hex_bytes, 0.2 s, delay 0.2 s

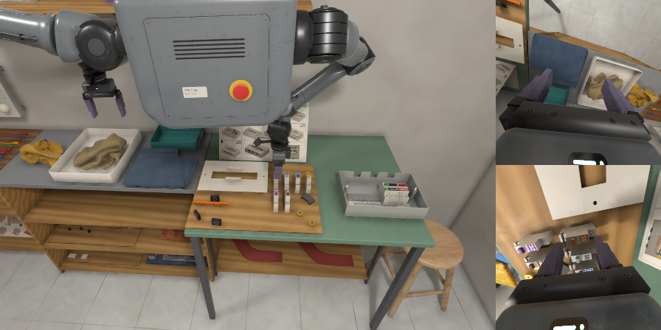R 104 828 946, 0 100 0, 8 0 100, 58. L -522 549 967, 0 100 0, -100 0 -2, 94. Base. Camera 926, -2 64 77, 100 3 0

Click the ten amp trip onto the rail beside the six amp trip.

7FD7FD89E800800800619800800800800800800000800800800
